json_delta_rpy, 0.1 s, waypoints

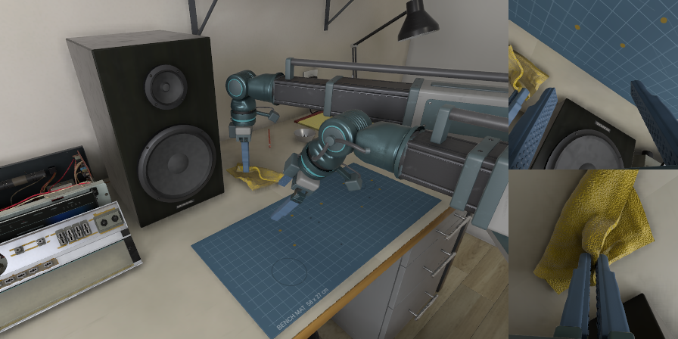R 660 -381 41, 0 0 -100, -15 99 0, 6. L 534 -179 85, 47 -34 -82, 5 93 -36, 80. Camera 469 366 471, 19 -85 -50, -98 -20 -3

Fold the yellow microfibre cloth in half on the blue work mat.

{"right": {"position": {"x": -0.7, "y": -0.6, "z": 0.2}, "rotation": {"roll": 2.7, "pitch": -1.2, "yaw": 0.0}}, "left": {"position": {"x": 0.0, "y": 0.2, "z": -0.4}, "rotation": {"roll": 0.5, "pitch": 0.3, "yaw": -0.1}}}
